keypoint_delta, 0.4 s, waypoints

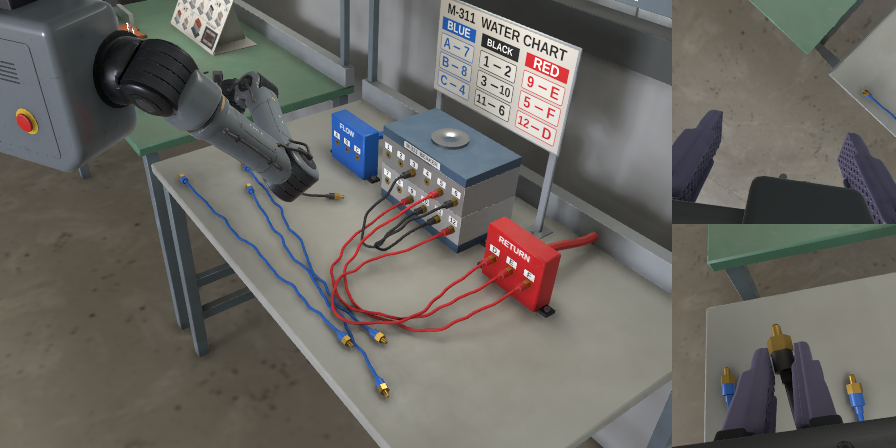R -333 842 1574, -39 70 60, 84 0 55, 18. L -656 455 1771, 0 100 0, 90 0 -44, 94. Base. Camera 1771, -1 59 80, 100 1 0

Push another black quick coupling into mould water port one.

R568499443575500542551500508 L501500500 B500500500
